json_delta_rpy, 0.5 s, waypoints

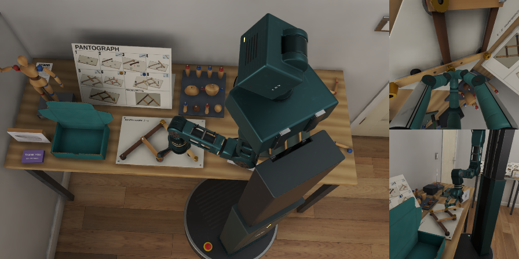R 318 131 870, 46 -19 -87, 79 -36 50, 0, tips 0 -6 152, 8 4 154, -8 4 154. Base. Camera -245 355 2328, 36 -19 -92, -48 -88 0

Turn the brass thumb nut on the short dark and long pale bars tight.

{"arm": {"position": {"x": 1.3, "y": -2.4, "z": -0.9}, "rotation": {"roll": -0.6, "pitch": 0.5, "yaw": 64.3}, "thumb": {"thumb_x": 0.0, "thumb_y": 2.0, "thumb_z": -2.0}, "index": {"index_x": -6.0, "index_y": -4.0, "index_z": -4.0}, "middle": {"middle_x": 6.0, "middle_y": -3.0, "middle_z": -4.0}}}
